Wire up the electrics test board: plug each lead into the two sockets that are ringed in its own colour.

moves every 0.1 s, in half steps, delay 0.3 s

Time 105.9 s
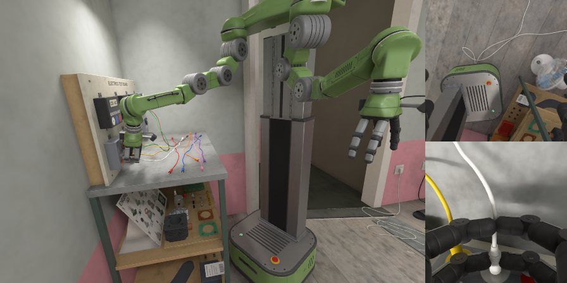C517 R407573445473593524515529405000t518493630i518506631m482509630r482488630e479499481 L605550371500600501414500449126t518574647i518426647m482426647r482574647e593511443

Rt500486502i500515500m500512502r500491501
R502496500t500489502i500515502m500512502r500491502
R512486501t500496500i500507501m500505501r500495501
R527474501t500500499i500502500r500499500
R543462503500496498500t500501500m500499500
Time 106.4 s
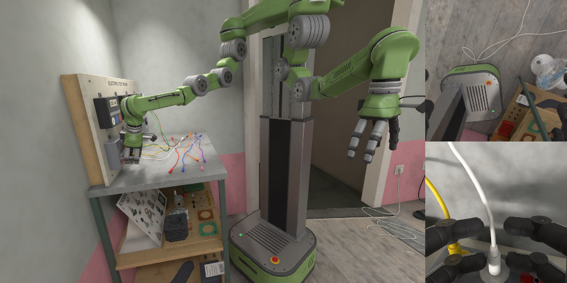C517 R407572445472593523515528405026t518479631i518520631m482521631r482479631e480500482 L604550371500600501414500449126t518574647i518426647m482426647r482574647e593511444

R554452506501490496500r500501500
R562448510500478494500e546520530
R563446514499466489500e544520536
R566444515500456485500 Le501508496
R568442515501450482500
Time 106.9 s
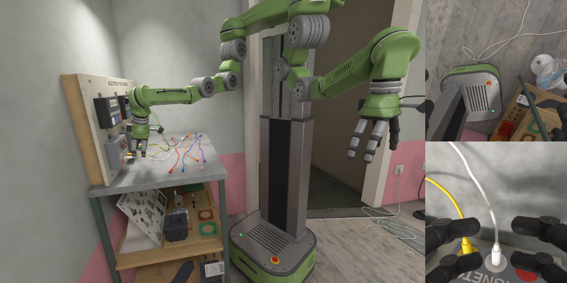C517 R420561446472594519527527408026t518479631i518521631m482521631r482479631e490504488 L605550371500600501414500449126t518574647i518426647m482426647r482574647e593511444

R568448515501448482500
R563460512501448482500
R552498505501450482500
R537538499500450484500
R528568495500448484500
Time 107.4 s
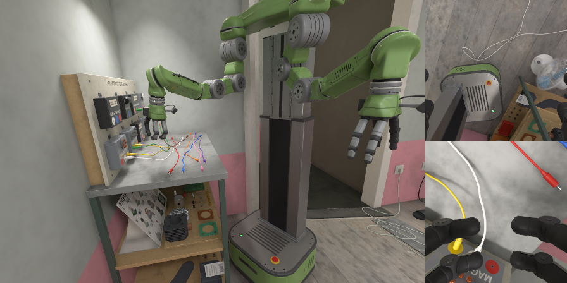C517 R437549449479597508566520427026t518479631i518521631m482521631r482479631e502505498 L605550371500600501414500449126t518574647i518426647m482426647r482574647e593512443

R523582491501448482500
R521586489500450484500
R521584491498452485500
R516578494497458487500
R511572497499468489500
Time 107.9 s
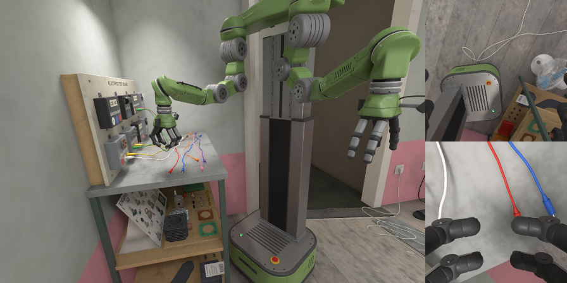C517 R446569446494600501595506471026t518479631i518521631m482521631r482479631e503513500 L605550371500600501414500449126t518574647i518426647m482426647r482574647e593512443

R505562497499480496500
R502552500
R501538502498498500500
R501524502
R501512502
